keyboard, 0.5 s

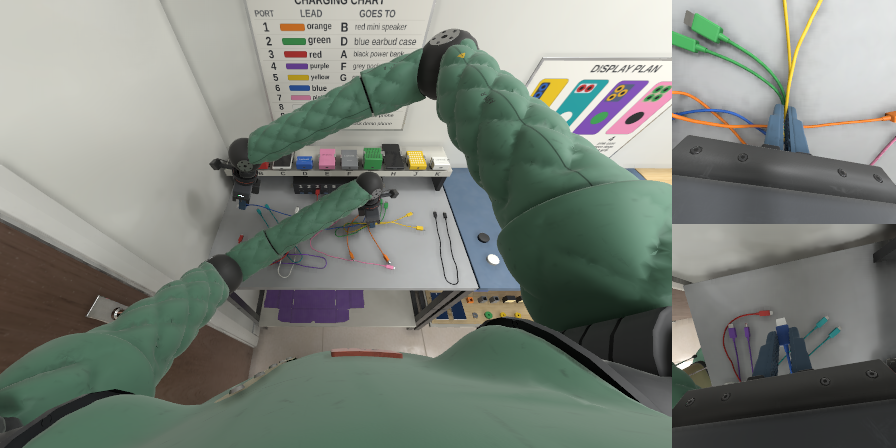R -308 602 507, -34 94 -1, -4 0 100, 15. L 139 734 518, 17 98 1, 5 0 -100, 4. Base. Head -9 54. Camera 1549, 0 82 58, 100 0 0

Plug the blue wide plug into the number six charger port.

R> a24 r55 w31 e2 l2 x15 L> x1
